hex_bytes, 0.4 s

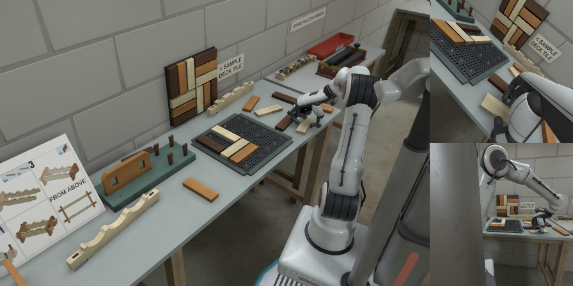R 405 923 1330, 0 100 -1, -87 0 49, 30, tips 23 31 157, 23 102 159, 8 62 106, -15 57 94, -31 56 85. Base. Camera 1787, 0 61 79, 100 1 0

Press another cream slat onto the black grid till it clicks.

8047FE819800800800DAE7F57E581E80478D805800800800800800800800800800800800800
